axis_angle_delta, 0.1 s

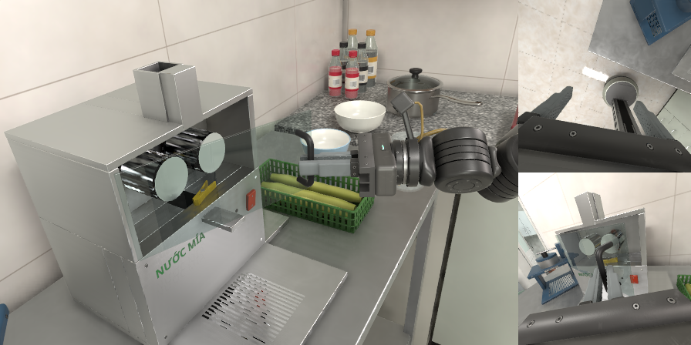R 511 -308 257, 97 24 -6, 24 -97 0, 10. L 452 358 433, 0 0 -100, 0 -100 0, 110. Camera 333 199 548, 40 -78 -49, -90 -42 -7

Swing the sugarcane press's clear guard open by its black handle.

right position: -3.7 4.0 0.0; rotation: -0.07 -0.24 -0.97 3.1; gripper: 0.7
left position: 0.1 0.0 0.0
